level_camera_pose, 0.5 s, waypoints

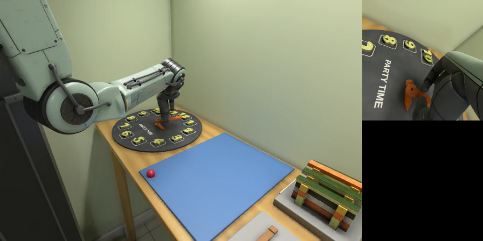R -73 361 739, 1 100 1, -20 -1 98, 4, tips 22 38 129, 25 68 130, 8 54 78, -13 51 69. Base. Camera 1270, 0 44 90, 100 0 0
R482590435501600501480499598004t500500500i500500500m500500500r500500500 B500500500

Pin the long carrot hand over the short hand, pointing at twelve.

R479593445499600502446498584000t500504498i501496498
